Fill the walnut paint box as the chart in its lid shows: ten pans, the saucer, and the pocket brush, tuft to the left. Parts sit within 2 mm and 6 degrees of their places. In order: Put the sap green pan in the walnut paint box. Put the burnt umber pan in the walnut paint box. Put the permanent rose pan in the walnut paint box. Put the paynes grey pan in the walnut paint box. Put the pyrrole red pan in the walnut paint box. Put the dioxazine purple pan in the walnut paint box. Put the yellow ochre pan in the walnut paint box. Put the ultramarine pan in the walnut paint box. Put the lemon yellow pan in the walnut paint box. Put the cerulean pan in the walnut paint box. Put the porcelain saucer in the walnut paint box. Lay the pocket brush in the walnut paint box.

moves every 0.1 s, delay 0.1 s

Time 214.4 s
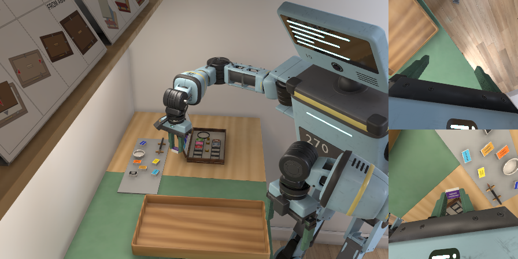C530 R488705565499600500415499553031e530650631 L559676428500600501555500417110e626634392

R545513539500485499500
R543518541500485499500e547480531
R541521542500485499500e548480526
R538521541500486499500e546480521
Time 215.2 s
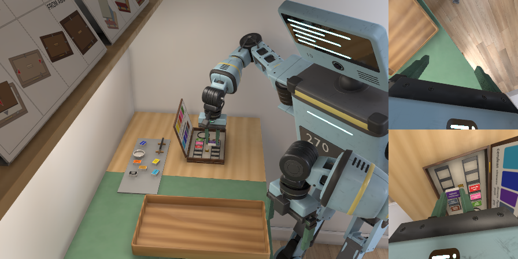C530 R523720597500600500401500514031e566633652 L559676428500600501555500417110e626634392

R505514506
R502511502
R500506500
R500503500
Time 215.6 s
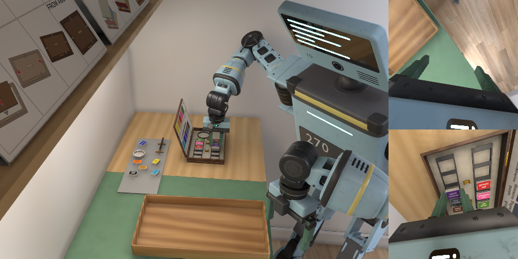C530 R525726600500600500401500511031e567632652 L559676428500600501555500417110e626634392

hold
hold
hold
R500501500
R500502501
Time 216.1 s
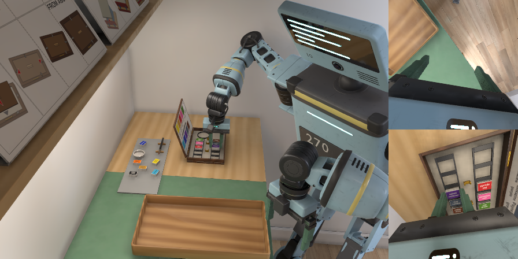C530 R525727600500600500401500511031e566632652 L559676428500600500555500417110e626634392

R500504501
R500505500
R500506500
R500506500
